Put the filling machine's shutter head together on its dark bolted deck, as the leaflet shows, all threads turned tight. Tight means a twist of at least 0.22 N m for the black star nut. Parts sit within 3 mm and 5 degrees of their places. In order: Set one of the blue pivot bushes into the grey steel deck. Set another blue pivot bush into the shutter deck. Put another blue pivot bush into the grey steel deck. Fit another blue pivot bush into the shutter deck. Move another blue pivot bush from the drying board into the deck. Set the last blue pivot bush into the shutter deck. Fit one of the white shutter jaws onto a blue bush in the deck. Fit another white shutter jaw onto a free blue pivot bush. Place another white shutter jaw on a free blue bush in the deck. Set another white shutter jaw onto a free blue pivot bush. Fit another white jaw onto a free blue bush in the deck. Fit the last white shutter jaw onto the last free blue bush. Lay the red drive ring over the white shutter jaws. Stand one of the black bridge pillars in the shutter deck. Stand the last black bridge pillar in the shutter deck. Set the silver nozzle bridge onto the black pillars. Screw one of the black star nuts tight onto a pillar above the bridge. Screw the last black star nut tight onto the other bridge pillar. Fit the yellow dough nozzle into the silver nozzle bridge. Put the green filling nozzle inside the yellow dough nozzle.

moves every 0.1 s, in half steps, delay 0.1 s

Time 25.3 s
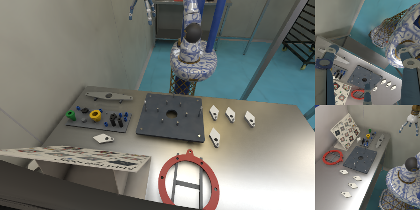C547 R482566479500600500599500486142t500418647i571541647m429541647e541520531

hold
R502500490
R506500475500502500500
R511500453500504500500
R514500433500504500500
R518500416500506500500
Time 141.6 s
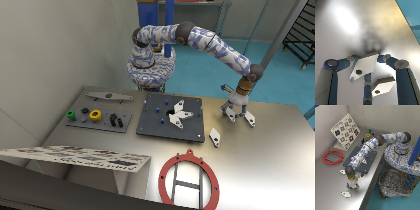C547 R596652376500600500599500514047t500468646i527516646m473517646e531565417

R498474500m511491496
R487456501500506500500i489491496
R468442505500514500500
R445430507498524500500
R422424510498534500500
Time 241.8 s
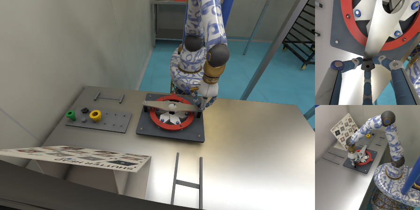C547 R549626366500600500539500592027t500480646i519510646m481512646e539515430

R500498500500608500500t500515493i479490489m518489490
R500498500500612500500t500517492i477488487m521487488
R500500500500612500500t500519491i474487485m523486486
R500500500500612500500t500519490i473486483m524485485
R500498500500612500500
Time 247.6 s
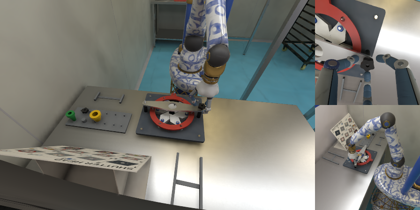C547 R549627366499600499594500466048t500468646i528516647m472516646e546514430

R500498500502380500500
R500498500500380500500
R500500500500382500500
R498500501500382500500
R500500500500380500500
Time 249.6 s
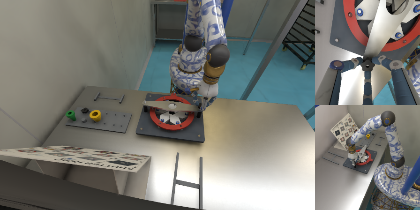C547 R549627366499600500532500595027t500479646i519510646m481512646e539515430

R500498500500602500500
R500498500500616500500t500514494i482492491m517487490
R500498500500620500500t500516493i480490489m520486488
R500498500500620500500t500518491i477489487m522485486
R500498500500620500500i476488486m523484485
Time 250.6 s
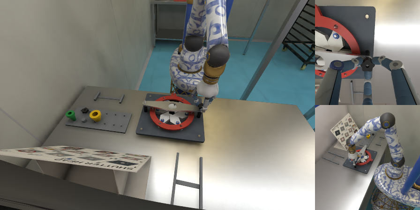C547 R549627366500600500570500429026t500479646i518510645m481511646e547514430

R498498500500618500500
R498498500500620500500
R498498500500620500500i476489486m522483485
R498498500500620500500
R498498500500620500500
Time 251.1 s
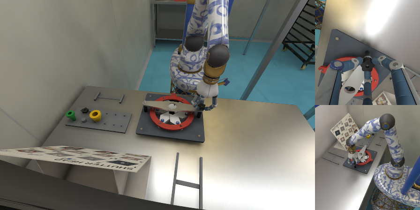C547 R550627366500600500470500405026t500479646i518510645m481511646e551513430

R498498500500620500500
R498498501500620500500
R498498501500620500500
R498500501500620500500
R498500501500620502500
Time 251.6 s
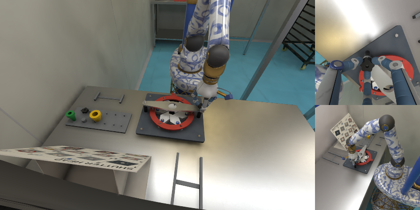C547 R549627366500600500402500483026t500479646i518510645m481510646e554514430

R500498502500620502500
R500498502500618500500t500519490i478489487
R500500502500618500500
R500498500500620500500
R500498500500612500500
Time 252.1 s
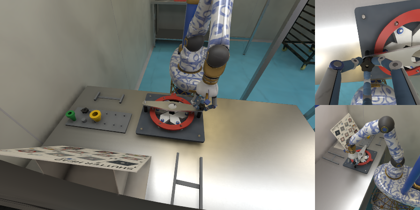C547 R549627366500600500438500579026t500479645i517510645m480510646e558514429

R500498500500572500500
hold
Rt500517492i481490489m520485487
R500498500500500500500t500513495i486493493m516487491
Rt500510496i489495495m512490494
Rt500504498i496498498m504496498
R500500500500498500500t500500499i500500499m500501500
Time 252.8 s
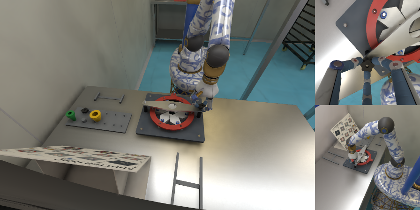C547 R549627366500600500477500597027t500478646i518510646m480510646e560514429

Rt500499500i501500500m499500500
R500500500500496500500t500499500i501501500m499500500
R500500500500494500500t500498500i501501500m499501500
R500500500500490500500t500494500i506503500m495503500
R500498500500478500500t500492501i507504501m494504500
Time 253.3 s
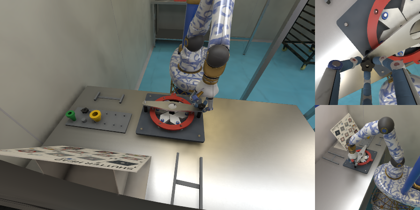C547 R549627366500600500473500596033t500475646i520512646m478512646e560514429

R500498500500460500500t500494501
R500500500500426500500m498502500
R500500500500398500500i502501500
R500500500500384500500
R500498500500382500500
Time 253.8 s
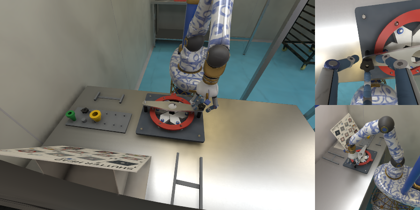C547 R549627366500600500423500563047t500468647i527516647m473516647e558514429

R500498502500380500500
R500500500500380500500
R500500500500380500500
R500500500500382500500
R500500502500380500500
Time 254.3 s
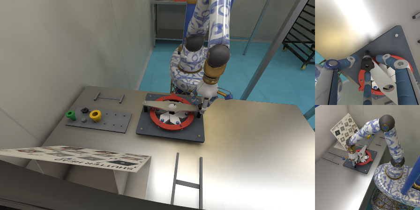C547 R549627366499600500408499461047t500468647i527516646m473516647e554514430

R500500500502380500500
R500500500502380500500
R500500500500382498500
R500498500500380498500
R500498500500380500500
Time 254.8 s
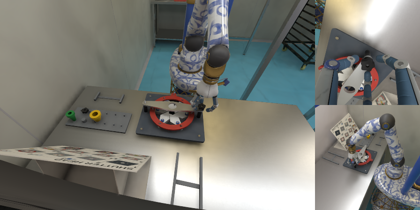C547 R549627366500600500491500400047t500468647i527516646m473516647e551513430

R500500500500380500500
R500500500500380500500
R500500500500382500500
R500500500500382500500
R500500500500380500500
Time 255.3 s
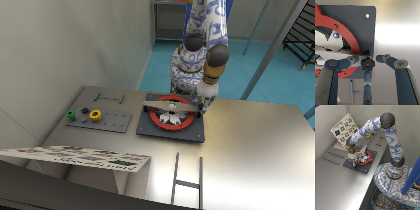C547 R549627366500600500584500446047t500468647i527516646m473516647e547514430

R500498500500380500500
R500498500500380500500
R500500500500380500500
R500500500500382500500
R500500500500382500500
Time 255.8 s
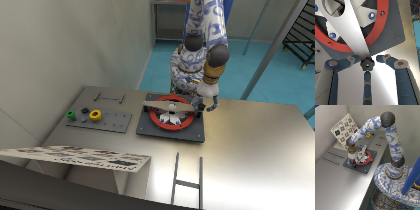C547 R549627366500600500587500550047t500468647i527516646m473516647e543514430

R500500500500380500500e473504500
R500500500500388500500
R498498500500430500500
R500498502500472500500
hold
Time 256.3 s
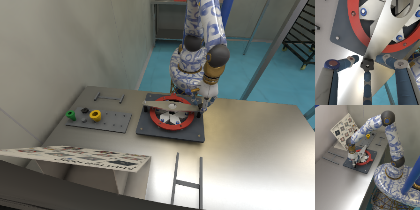C547 R549627366499600500519500598047t500468647i527516646m473516647e538515429

R500500500
Rt500503500i498499500m502499500
R500500500500502500500t500509500i493496500m507496500
Rt500512500i490494500m510494500
R500500500500504500500t500511500i490494500m510494500
Rt500503499i496498499m504498499
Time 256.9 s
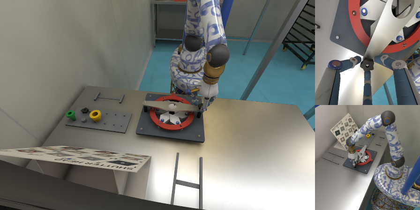C547 R549627366499600500519500598033t500476647i522513647m478513647e538515430

R500500500500506500500t500509495i490494494m511494494
R500500500500510500500t500516491i481489488m519488488
R500500500500524500500t500520490i477486485m523485485
R500498502500540500500t500519490i477487485
R500498502500572500500
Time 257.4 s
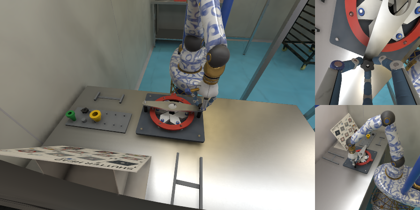C547 R549627366499600500529500596027t500479646i519511646m482511646e538515429

R500498500500602500500
R500498500500616500500i478486486
R500498500500620500500
R500498500500620500500
R500498500500620500500
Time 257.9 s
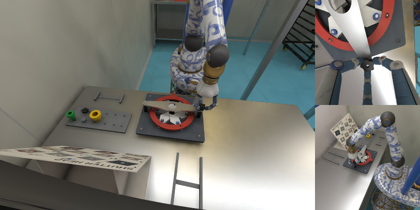C547 R549627366500600500592500539026t500479646i518511645m482511646e542514430

R500498500500618500500
R500498500500618500500
R500498500500620500500
R500498500500620500500
R500498500500620500500
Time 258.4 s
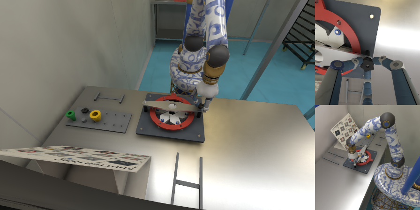C547 R549627366500600500578500437026t500479646i519511645m482511646e547514430

R498498500500620500500
R498498500500620500500
R500498500500618500500
R500498500500618500500
R500500500500620500500
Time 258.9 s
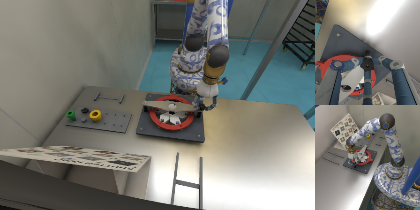C547 R549627366499600500481500402026t500479646i519511645m482511645e550514430

R498500500500620500500
R498498500500620500500
R498498500500620500500
R500500500500620502500
R500500500500618502500
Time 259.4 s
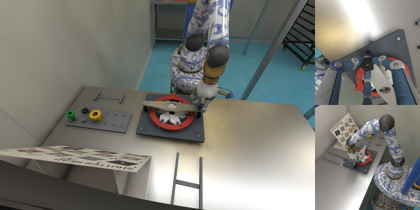C547 R549627366500600500404500471026t500479646i519510645m482510645e554514429

R498498500500618500500
R498498500500620500500
R498500500500620502500
R498500500500620502500
R498498500500612500500
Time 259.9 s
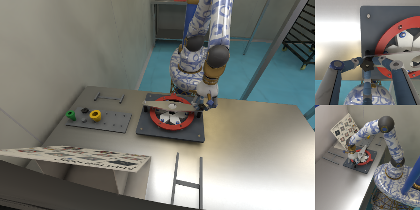C547 R549627366500600500429500571026t500479646i518511645m482510645e557514429

R498498500500572500500
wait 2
Ri479485486
Rt500515493i484489491m517489490
Rt500505498i494496497m506496497
Rt500499500i500501500m500501500
R498500500500496500500t500499500i501501500m499500500
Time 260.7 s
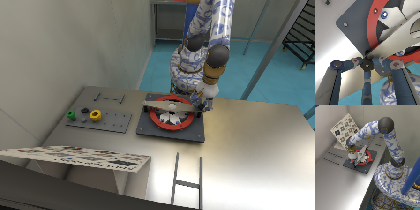C547 R549627366500600500476500597028t500478646i519511645m481511646e559514429

Rt500499500i501501500m499501500
R500500500500494500500t500498500i502501500m499501500
R500500500500488500500t500494500i505502500m496503500
R500500500500476500500t500493500i506503501m493504500
R500500500500460500500i505503501m495503500
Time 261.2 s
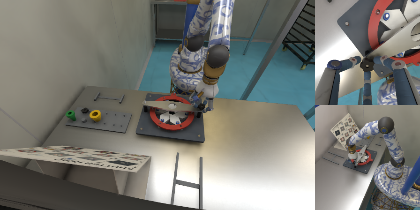C547 R549627366500600500469500595038t500472646i523513646m477513646e559514429

R500498500500428500500t500497500i504502500
R500498502500398500500i502501500
R500500502500384500500
R500500500500380500500
R500500500500380500500
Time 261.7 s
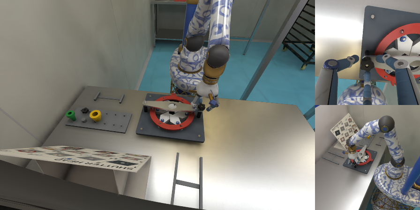C547 R549627366499600500410500544047t500468646i527516646m473515646e557514429

R500498500500380500500
R500498500500380500500
R500500500500382500500
R500500500502382500500
R500500500502380500500
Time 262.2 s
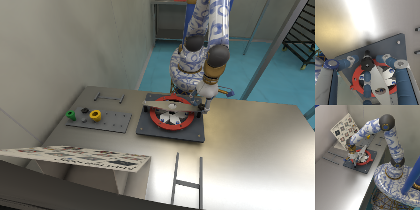C547 R549627366499600499419499441047t500468646i527516646m473515646e553513430

R500500500500380498500
R498500500500380498500
R498498500500380500500
R500500500500382500500
R500500500500382500500
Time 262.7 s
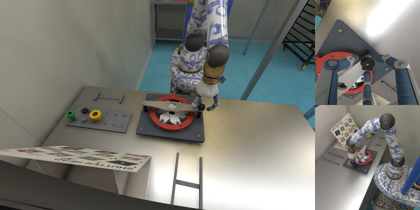C547 R549627366500600500515500401047t500468646i527516646m473515646e549514430

R500500500500380500500
R500498500500380500500
R500500500500380500500
R500500500500380500500
R500500500500380500500
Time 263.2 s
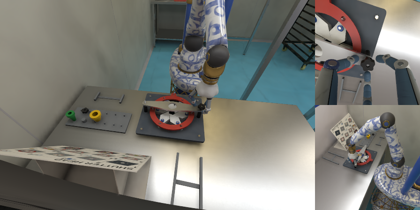C547 R549627366500600500594500467047t500468646i527516646m473515646e546514430

R500498500500382500500
R500498500500382500500
R500500500500380500500
R500500500500380500500
R500500500500380500500
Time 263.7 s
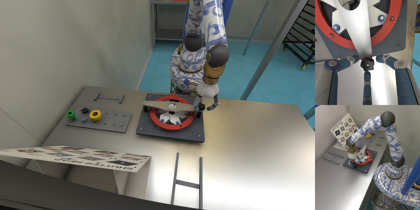C547 R549627366500600500573500568047t500468646i527516646m473515646e542514429

R500500502500390500500
R500500502500430500500
R500500500500472500500
hold
hold
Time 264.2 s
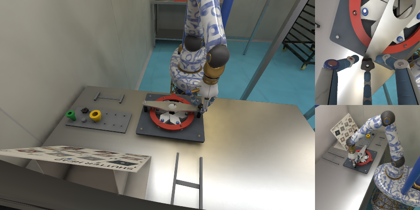C547 R549627366499600500517500599047t500468646i527516646m473515646e538515429

Rt500502500i498499500m502499500
R500498502500504500500t500508500i494496500m507497500
Rt500511500i490494500m510495500
R500500500500504500500t500511500i490494500m510495500
R500500500500506500500t500502499i497498499m503498499
R500500500500510500500t500506497i491495495m510494495
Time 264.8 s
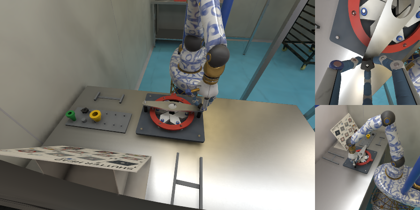C547 R549627366499600500520500598029t500478647i520511647m480512647e538515430

R500502500500522500500t500512493i483491490m517489490
R500500500500540500500t500515493i480490489m519488489
R500498500500572500500t500512495i484492492m516490491
R500498500500600500500
R500498500500614500500t500513494i482492490m517489490
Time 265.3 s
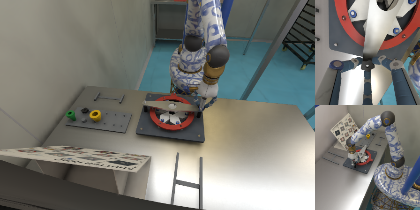C547 R549627366499600500549500587027t500479645i519510645m481511646e540515429

R500498500500618500500t500515493i480490489m520487488
R500500500500618500500t500517492i477489487m522486487
R500500500500618500500t500518491i476489486m523486485
R500498500500618500500
R500498500500618500500
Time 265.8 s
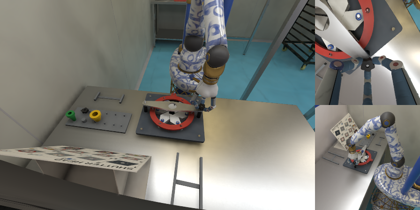C547 R549627366500600500600500500026t500479645i519510645m481511645e544514430

R500498500500618500500
R498498500500618500500
R499498498500618500500
R498498500500614500500
R498500500500600500500
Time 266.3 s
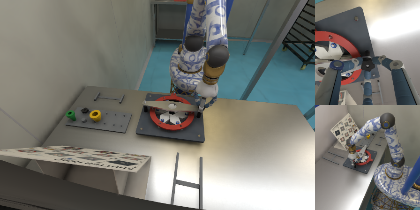C547 R549627366500600500548500412026t500479645i519510645m482511645e548514430

R498500500500582500500
R498498500500572500500m521484486
R500498500500572500500i474491486
R500498500500572500500
R498498500500570500500i473493486
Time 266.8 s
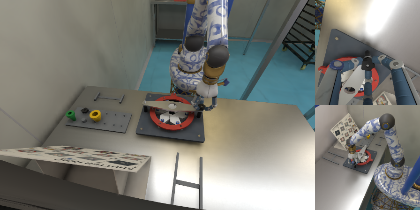C547 R549627366500600500474500404026t500479645i520508645m483512645e551514430

R498498500500570500500
R500498498500568500500i472494485m518482487
R500498498500554500500
R500498498500536502500i471494484m515480487
R498498500500528502500
